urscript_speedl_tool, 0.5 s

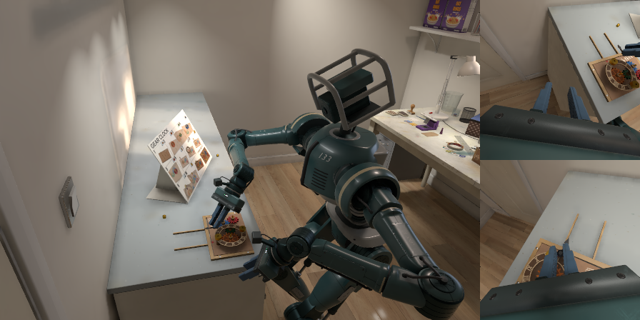R -75 751 881, -48 71 -51, -73 -1 68, 13. L 32 722 644, -64 74 21, 31 0 95, 32. Base. Camera 836, 1 49 87, 100 -2 0

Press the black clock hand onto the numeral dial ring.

speedl(in_tool([-0.076, -0.082, -0.023, 0.02, 0.01, -0.02]), a=5) # right
rq_move(254) # right
speedl(in_tool([0.000, 0.000, 0.000, 0.00, 0.00, 0.00]), a=5) # left
rq_move(181) # left
set_base([0.000, 0.000, 0.000])
